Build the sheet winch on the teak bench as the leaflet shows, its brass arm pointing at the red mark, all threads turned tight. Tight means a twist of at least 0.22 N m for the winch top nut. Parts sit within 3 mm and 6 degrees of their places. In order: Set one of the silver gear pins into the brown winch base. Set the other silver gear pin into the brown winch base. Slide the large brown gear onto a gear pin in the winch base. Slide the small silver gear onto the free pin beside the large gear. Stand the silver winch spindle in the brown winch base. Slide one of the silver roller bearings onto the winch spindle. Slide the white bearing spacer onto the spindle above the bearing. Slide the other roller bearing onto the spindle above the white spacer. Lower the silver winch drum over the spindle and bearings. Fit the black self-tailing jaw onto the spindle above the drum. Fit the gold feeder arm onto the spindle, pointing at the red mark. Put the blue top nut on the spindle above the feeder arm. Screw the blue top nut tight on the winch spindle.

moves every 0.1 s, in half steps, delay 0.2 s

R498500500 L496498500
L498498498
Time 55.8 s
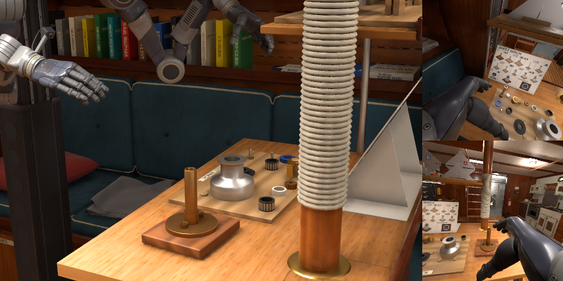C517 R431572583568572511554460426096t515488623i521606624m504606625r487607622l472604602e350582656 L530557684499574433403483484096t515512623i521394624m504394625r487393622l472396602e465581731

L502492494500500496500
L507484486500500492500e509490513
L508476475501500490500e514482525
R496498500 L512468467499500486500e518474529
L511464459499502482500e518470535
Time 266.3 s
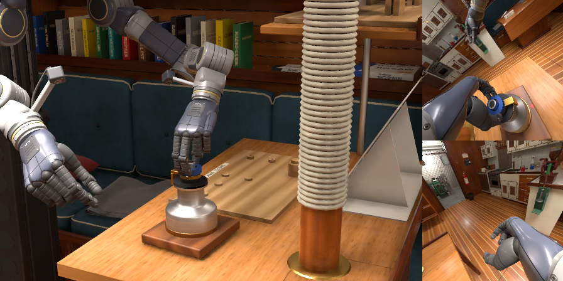C517 R453587468571571505506501400020t515523624i515571625m506543574r490541566l479539559e340546516 L489601543500600500546500589038t515481624i524429625m506428625r490458556l478458551e488563638

hold
hold
Lt500492499i499504499m500503499
Lt500499500i500499500m499500500
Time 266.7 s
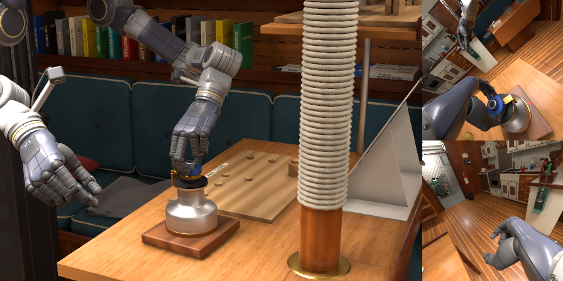C517 R453587468571571505506501400020t515523624i515571625m506543574r490541566l479539559e340546516 L488601542500600500552500586040t514483624i524428625m507428625r490457555l478458551e488563637

Lt500501500i500498500m500498500
Lt500502500i500497500m500497500
Lt500503500i500496500m500496500
Li500497500m500497500
hold
Lt501499500i500498500m500499500r500502504l500502504
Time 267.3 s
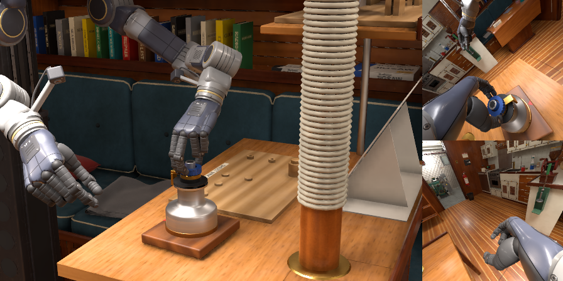C517 R453587468571571505506501400020t515523624i515571625m506543574r490541566l479539559e340546516 L489601542500600500552500586047t514486624i524424625m506424625r490457555l478458551e488563637

L500500502500486500500m500499500r500501503l500501503
L500500502500460500500t501498500m500499500r500502507l501502506
L498500504500436500500r500501504
L498498504500418500500l500500503e486540527
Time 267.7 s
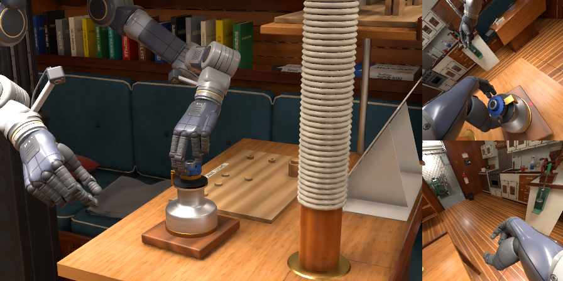C517 R453587468571571505506501400020t515523624i515571625m506543574r490541566l479539559e340546516 L489601542500600501539500592048t515485624i524423625m506423625r490459559l478460554e488564639

L500498504498408500500r500500502l500500502
L500498502498404500500l500500502
L500498502500402500500r500500502l501501502
L500498502500400500500r500500502
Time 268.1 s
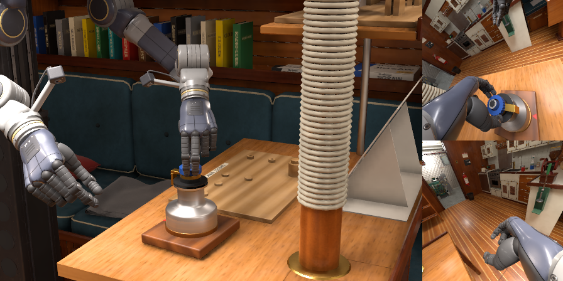C517 R453587468571571505506501400020t515523624i515571625m506543574r490541566l479539559e340546516 L489601543499600500474500597047t515485624i524422625m506422625r490459563l478460558e485572643

L500498502500398500500e472492442
L500500502502398500500
L500500504502398500500r500500501
L498500504502396500500
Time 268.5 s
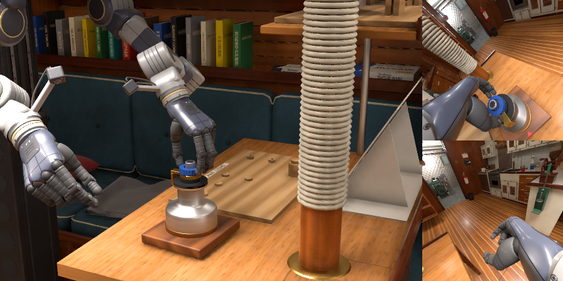C517 R453587468571571505506501400020t515523624i515571625m506543574r490541566l479539559e340546516 L489601542499600499414500552048t515485624i524422625m506422625r490460565l479461559e479571632

L498498504502398500500e450454413
L498498506502400500500
L498498506502406500500
L496498504502422500500t501498500
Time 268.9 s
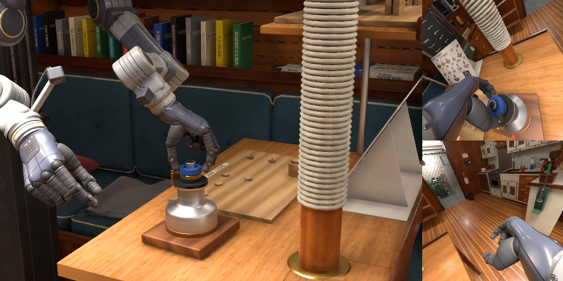C517 R453587468571571505506501400020t515523624i515571625m506543574r490541566l479539559e340546516 L490601543499600499403499477048t515486624i524422625m506422625r490460566l479461559e468563615

L496498504502442500500t500499500
L496498506500470500500
hold
hold
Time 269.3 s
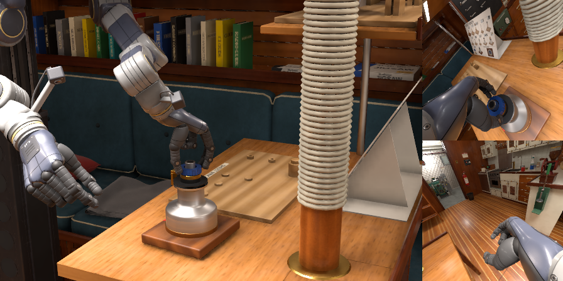C517 R453587468571571505506501400020t515523624i515571625m506543574r490541566l479539559e340546516 L489601543500600500422500437047t515484624i524422625m506422625r490460566l479461559e458553604

hold
Lt500495500i500505500m500505500
Lt500499500
Li500505500m500505500
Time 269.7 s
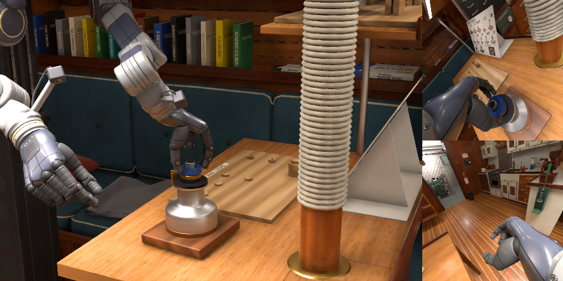C517 R453587468571571505506501400020t515523624i515571625m506543574r490541566l479539560e340546516 L489601543500600500422500437046t515484624i524423625m506423625r490460566l479461559e458553604

Lt500499500i499500500m500501500
Lt501490499i499503500m500503499r500500499l500500499
Lt501482497i499506499m500507498r500500497l500500497
Lt502478495i499509498m500509497l501500497
L500498504r500500497
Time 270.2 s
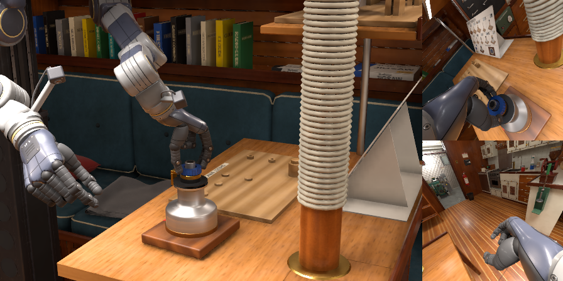C517 R453587468571571505506501400020t515523624i515571625m506543574r490541566l479539559e340546516 L489601543500600500422500438040t515482624i523428625m506427625r490460565l479461558e458553604

L500498504500508500500t502479495i499510498m500511497r500500497l501499497
L502498504500530500500
L502498504500556500500r500500497
L502498502498578500500r499500497l500500498e554554561
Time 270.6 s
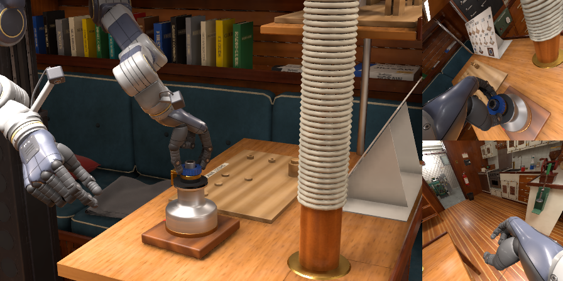C517 R453587468571571505506501400020t515523624i515571625m506543574r490541566l479539559e340546516 L489601543499600500416500446038t515481624i523428625m506427625r491460561l479460555e461556606

L502498502498592500500
L500498502500598498500m499509497r500499497l500500498
L500498502500602498500
L498498500500602500500e547528579
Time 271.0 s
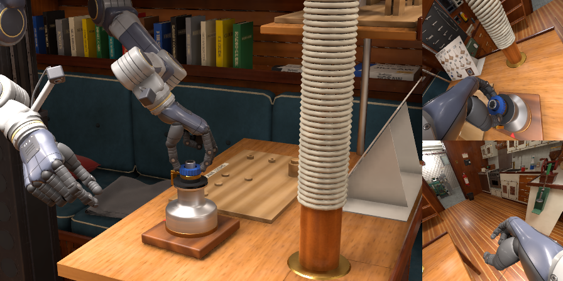C517 R453587468571571505506501400020t515523624i515571625m506543574r490541566l479539559e340546516 L489601543500600500400500508038t515481624i523429625m506428625r490460558l479460553e472568622

L498498502500602500500r499499499l500499499
L498498502498604500500
L498498502498602500500
L496498502500600500500t500479496r500498499l500499500e531490540
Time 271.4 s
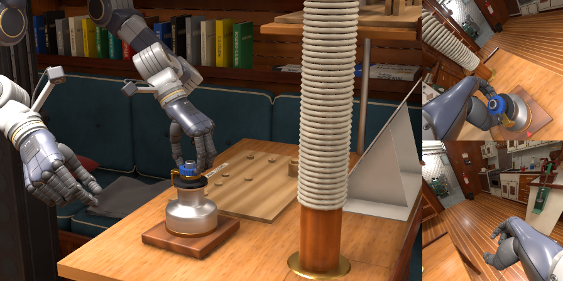C517 R453587468571571505506501400020t515523624i515571625m506543574r490541566l479539559e340546516 L489601543500600501435499576038t516481624i523428625m505428625r490458556l479459551e481573638

L496498502500598500500
L498498502498598502500
L498498502498596502500
L496498502498584500500
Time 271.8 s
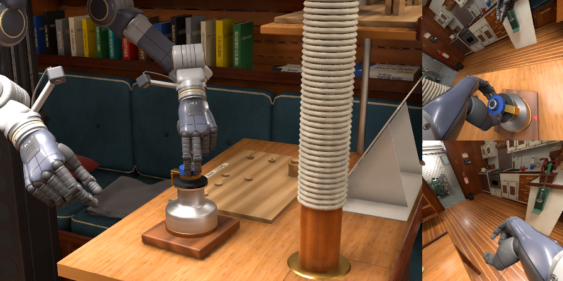C517 R453587468571571505506501400020t515523624i515571625m506543574r490541566l479539559e340546516 L489601542500600501504499600038t515481624i523428625m505428625r490457556l478458551e486570643

L496496502498566500500
L498496502498540502500
hold
hold
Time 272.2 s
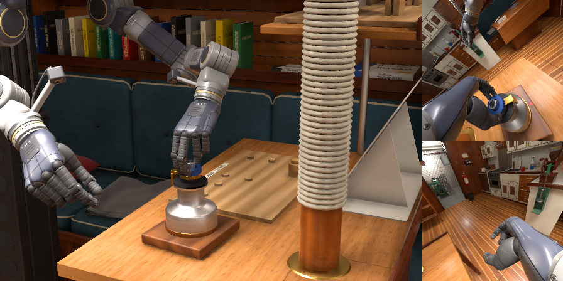C517 R453587468571571505506501400020t515523624i515571625m506543574r490541566l479539559e340546516 L489601542500600500551500586038t515481624i523428625m505428625r490457556l478458551e487564637

hold
Lt500488498i500506499m501505499
Lt500499500i500501500m500501500
Lt500501500i500499500m500499500
Lt500502500i500497500m499497500
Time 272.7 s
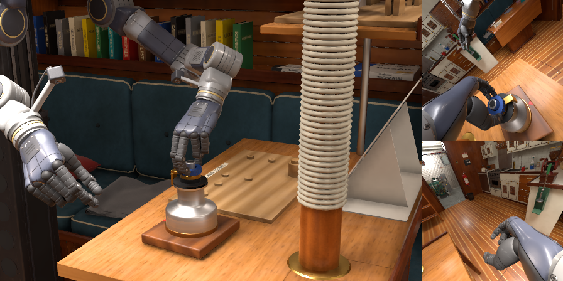C517 R453587468571571505506501400020t515523624i515571625m506543574r490541566l479539559e340546516 L489601542499600500551500586039t515481624i524428625m506428625r490457556l478458551e487564637

Lt500503500i500496500m500496500
L498498504
hold
Li500498500r500502502l500501502
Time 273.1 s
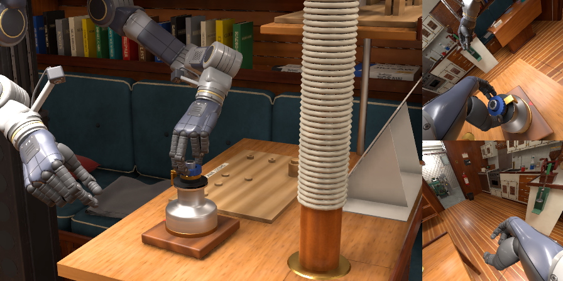C517 R453587468571571505506501400020t515523624i515571625m506543574r490541566l479539559e340546516 L489601542499600500551501586046t514485625i524425625m505424625r490457556l478458551e487564637

L500500504500488500500t500499500m501499500r500501504l501502503
L500500504500464500500r500502507l501502505
L498500504502440500500l500501503
L498498502500420500500r500500504e483538523
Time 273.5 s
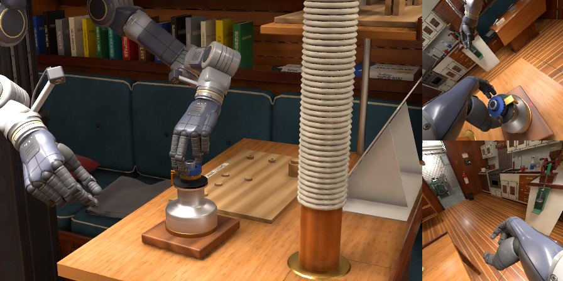C517 R453587468571571505506501400020t515523624i515571625m506543574r490541566l479539560e340546516 L489601542499600500540500592048t514485625i524422625m506423625r490458560l479460554e487566639

L500498502500408498500r500500502l500500502
L500498502500404500500r500500502
L500498502500402500500
L500500502500400500500r500500501l500500502
